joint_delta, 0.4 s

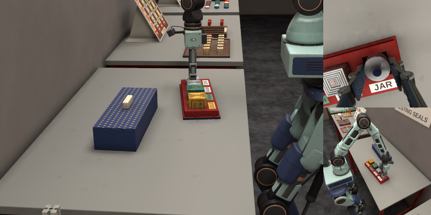R joints 6 35 -12 122 18 24 -39, 418 -113 54, 1 0 -100, 12 -99 0, 49. Torso joints 388. Base. Camera 281 1692 614, 13 -93 -35, -99 -13 -3

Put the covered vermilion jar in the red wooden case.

R500500500500500500500515 B500500500
